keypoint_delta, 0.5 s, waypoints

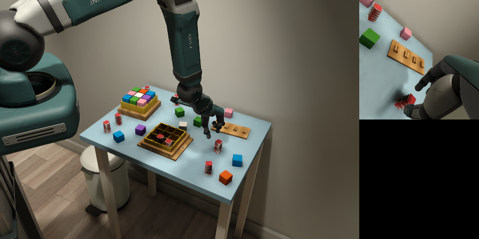R 131 659 833, 9 99 -10, 75 0 66, 17, tips 15 24 124, 15 70 125, 6 44 74. Base. Camera 743, 1 59 81, 100 -2 0

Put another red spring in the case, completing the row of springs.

R522499497505500503498500496t500500500i500500500m500500500 B500500500
